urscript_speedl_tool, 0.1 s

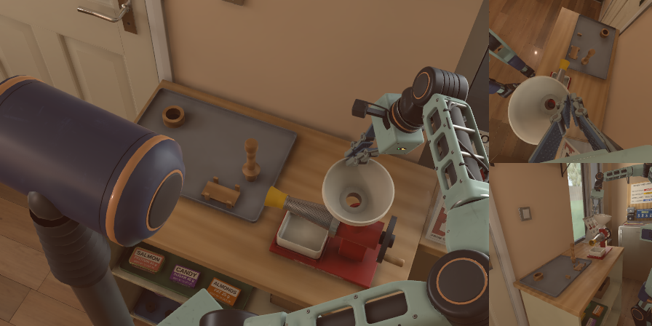R 217 1014 709, -33 92 19, -12 -24 96, 4. Base. Camera 1346, 0 83 56, 100 0 0

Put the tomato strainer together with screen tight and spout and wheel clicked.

speedl(in_tool([-0.043, -0.038, 0.003, -0.03, 0.03, -0.05]), a=5)
rq_move(255)
set_base([0.000, 0.000, 0.00])
